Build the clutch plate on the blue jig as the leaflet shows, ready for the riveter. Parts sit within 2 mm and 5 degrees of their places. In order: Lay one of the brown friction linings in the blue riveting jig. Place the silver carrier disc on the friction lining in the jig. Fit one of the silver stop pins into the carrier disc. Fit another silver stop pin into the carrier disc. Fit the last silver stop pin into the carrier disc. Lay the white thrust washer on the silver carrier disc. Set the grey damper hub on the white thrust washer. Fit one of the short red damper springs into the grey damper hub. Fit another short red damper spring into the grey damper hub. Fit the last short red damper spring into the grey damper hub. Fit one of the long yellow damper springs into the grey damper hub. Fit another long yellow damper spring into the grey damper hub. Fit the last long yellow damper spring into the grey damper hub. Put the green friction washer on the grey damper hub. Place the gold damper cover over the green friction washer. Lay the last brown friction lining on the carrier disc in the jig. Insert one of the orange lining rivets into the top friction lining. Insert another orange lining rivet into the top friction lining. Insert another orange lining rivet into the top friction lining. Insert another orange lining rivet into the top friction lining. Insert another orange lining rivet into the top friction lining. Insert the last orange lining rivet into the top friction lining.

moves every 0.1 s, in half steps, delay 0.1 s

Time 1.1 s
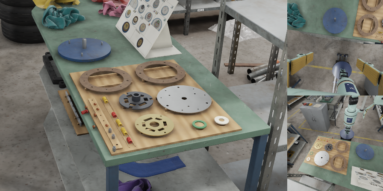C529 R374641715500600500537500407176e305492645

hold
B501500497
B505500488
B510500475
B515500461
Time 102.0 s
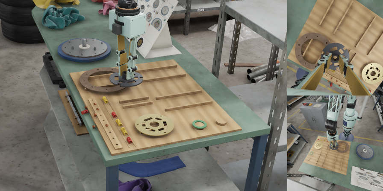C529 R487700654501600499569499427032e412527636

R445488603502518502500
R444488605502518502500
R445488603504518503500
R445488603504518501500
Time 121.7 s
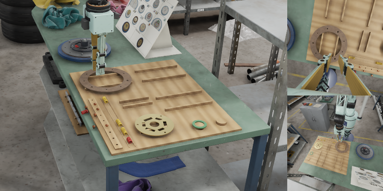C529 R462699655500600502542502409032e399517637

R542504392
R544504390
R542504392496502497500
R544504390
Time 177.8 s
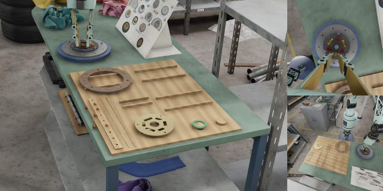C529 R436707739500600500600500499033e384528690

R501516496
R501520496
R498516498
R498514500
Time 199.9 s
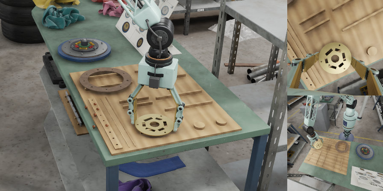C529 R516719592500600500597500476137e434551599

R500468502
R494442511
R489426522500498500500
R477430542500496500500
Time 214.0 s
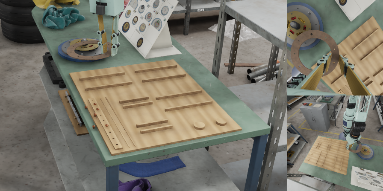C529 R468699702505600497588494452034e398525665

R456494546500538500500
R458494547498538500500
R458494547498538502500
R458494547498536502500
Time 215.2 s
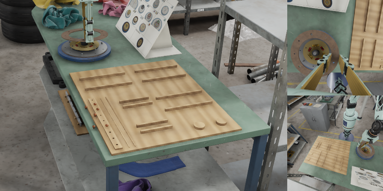C529 R443697729504599489529489405034e382524685

R495548507502506500500
R497536504
R498520500
hold
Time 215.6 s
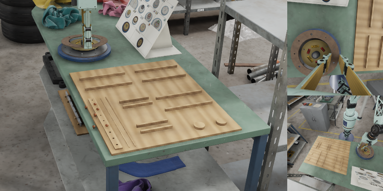C529 R442706730503599489525489404034e386529689

hold
hold
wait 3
R500502498
R500508498
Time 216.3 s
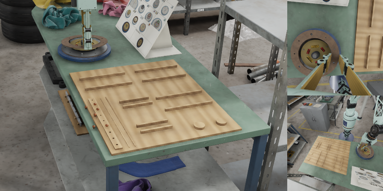C529 R442706730503599490525489404034e386529689

R500512498
R498512498
R498510498
R500510500
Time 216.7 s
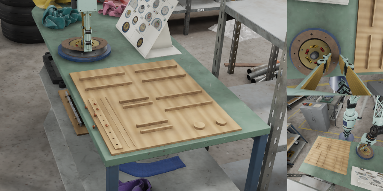C529 R442708729503599490525489404034e387530690

hold
hold
hold
hold
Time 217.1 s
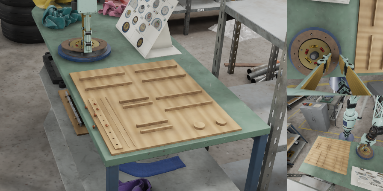C529 R442709730502599490525490404034e387531690

hold
hold
hold
hold
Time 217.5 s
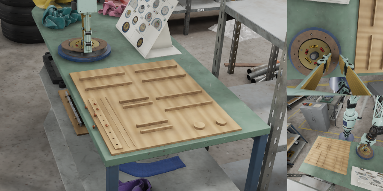C529 R442709730503599490525489404034e387531690

R500500500500500500510
R500500498500500500508
R500500500
hold
hold
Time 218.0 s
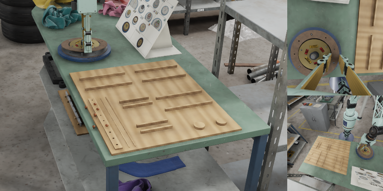C529 R442709729502599490525489404034e387531690

hold
hold
hold
hold
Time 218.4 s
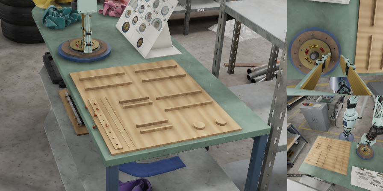C529 R442709730502599490525490404042e387531690

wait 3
R500486500
R500472498
R502452488
R505446474
R507454453500498500500
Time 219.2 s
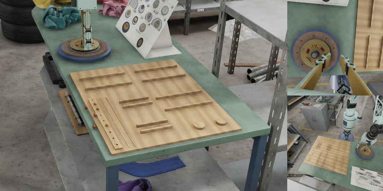C529 R442704729503599490525490404042e385528688

R511472435502496500500
R515490413502494500500
R518498398502492502500
R518504389500492502500
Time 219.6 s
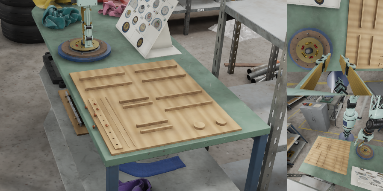C529 R444698716503600492528491404042e384521677

R520506390500494502500
R517504391500494500500
R520504390500492500500
R518504389500492502500
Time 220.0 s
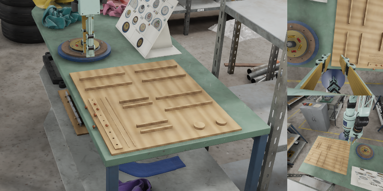C529 R448698693503600494533494406042e388517664

R520504390500494502500
R520504390500494500500
R518504389498492500500
R518504389498492500500
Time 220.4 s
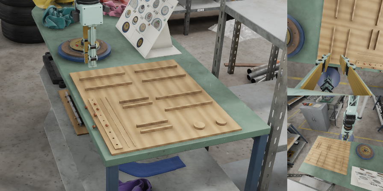C529 R452699671502600497538496408042e392515649

R520504390498494502500
R518504389500494502500
R518506389500492502500
R518506389498492500500
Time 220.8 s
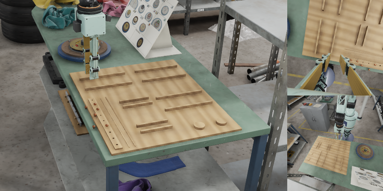C529 R456700648501600498543498410042e396514635

R520506390498494500500
R520504390498494500500
R519504392498494502500
R517506403498494502500
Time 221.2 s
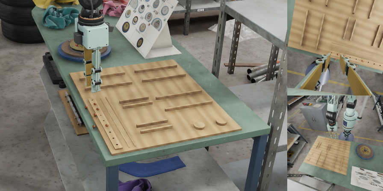C529 R459701625501600500548500412042e399515620

R514510419498494500500
R509524443498496500500
R507536467
R505542487
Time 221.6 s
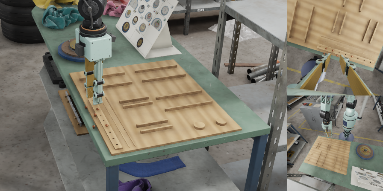C529 R462703608500600502551502414042e403517608

R503534496
R500518502
hold
hold
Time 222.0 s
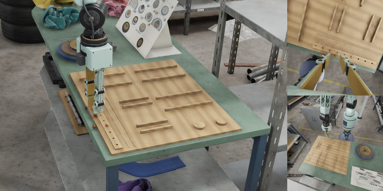C529 R463711606500600501551501414042e408521607

hold
hold
R500508500500498500478
R500516500
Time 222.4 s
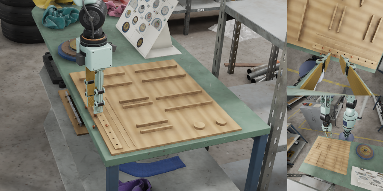C529 R463710606500600500551500414042e408521608

R500526500
R500528500
R500524500
R500516500
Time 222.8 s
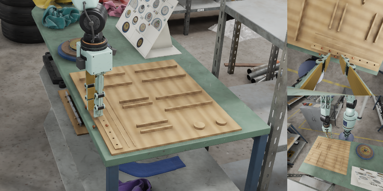C529 R463715606500600500552500415042e411524608

R500506500
R500502500
hold
hold
hold
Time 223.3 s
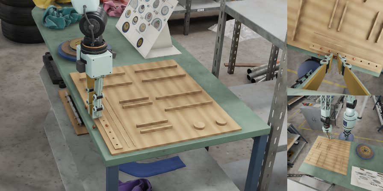C529 R463717606500600500552500415020e412526608

hold
R500500500500500500480
hold
hold
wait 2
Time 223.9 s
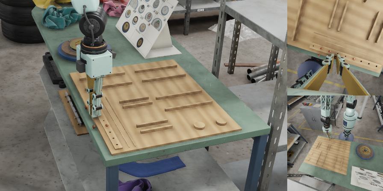C529 R463717606500600500552500415009e412526608

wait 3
R500484500
R500466500
R499444506
R499436516500498500500
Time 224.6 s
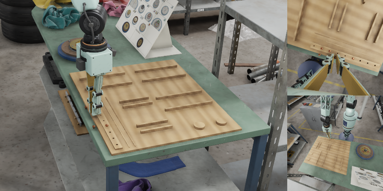C529 R463714606500600500552500415009e410523608

R495444536500496502500
R493462558500494502500
R492482584500492502500
R490490604500490502500
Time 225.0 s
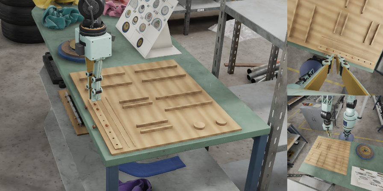C529 R462703613501600500554500416009e402516612

R487496616502490500500
R487498618504490501500
R486496620504490501500
R486496620504490501500
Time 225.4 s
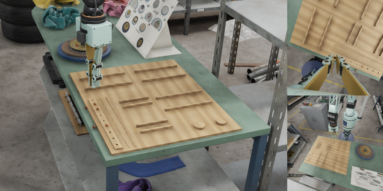C529 R459701635501600498560498420009e399515627

R486498620504490501500
R489498618504488501500
R489496618506488501500
R486496620506488501500
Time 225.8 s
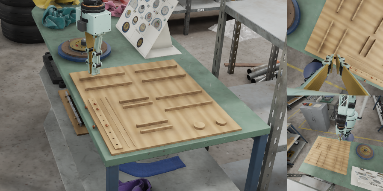C529 R457701660500600498566498425009e397516642

R486496620506490501500
R486498620504490501500
R489498618504490501500
R489498618504490501500
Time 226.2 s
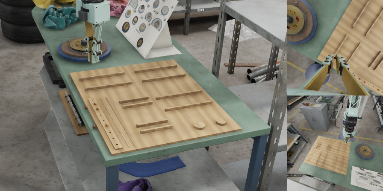C529 R454700684500600498571499430009e393518656

R489498618504490501500
R486498620504488499500
R486498620504488501500
R488496620504490501500
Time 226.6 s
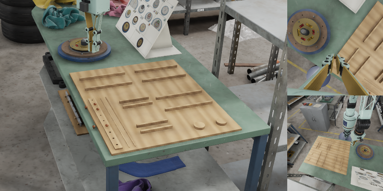C529 R451699708500600498577499436009e390522670

R489498618506490501500
R489498618506490499500
R489498618504490499500
R488496620504488501500
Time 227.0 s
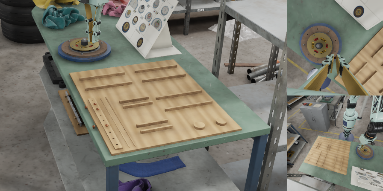C529 R449698733500600498581499442009e388527683

R488498620504488501500
R489500616504490499500
R489502606504492499500
R492508590504492499500
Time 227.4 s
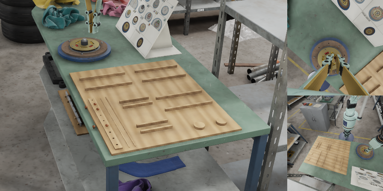C529 R446697757500600498586499448009e385534696

R494526562
R497542538506496499500
R500548518
R501540506
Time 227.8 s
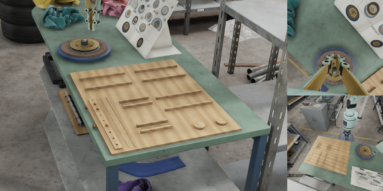C529 R445702771500600498588499452009e385541705

R502524500
hold
R500500498500500500500
hold
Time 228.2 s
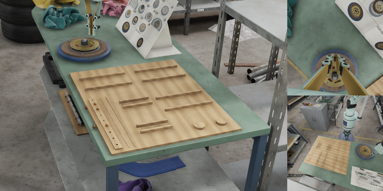C529 R445708772500600500588500452009e386544707

hold
hold
hold
R500508500
R498516500
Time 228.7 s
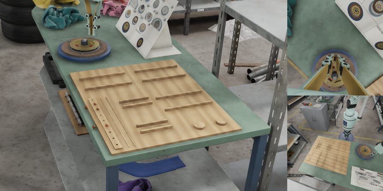C529 R445708772500600500588500452009e386544707

R498522500
R498518498
R500516498
R500514500
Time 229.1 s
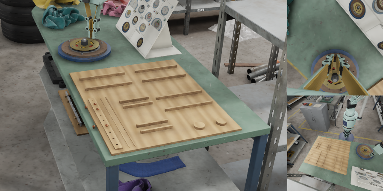C529 R444712772500600500588500452009e387545708

R500512500
R500510500
hold
hold
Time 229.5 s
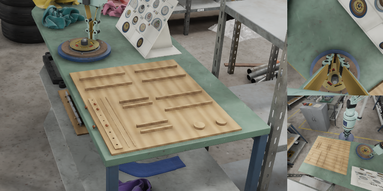C529 R444714772500600500588500452009e388547709

hold
R500502500500500500510
R500502500500500500507
hold
hold
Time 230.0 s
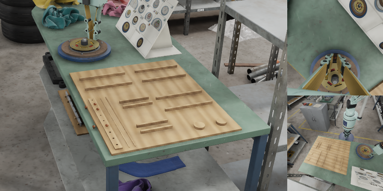C529 R444714772500600500588500452016e388547709

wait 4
R500488500500500500504
R500472498
R500446488
R503432476
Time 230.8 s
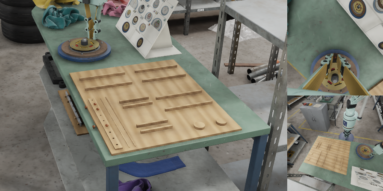C529 R444711772500600500588500452018e387545708

R507434456500498500500
R512452439
R517476416498498502500
R518490400498498502500
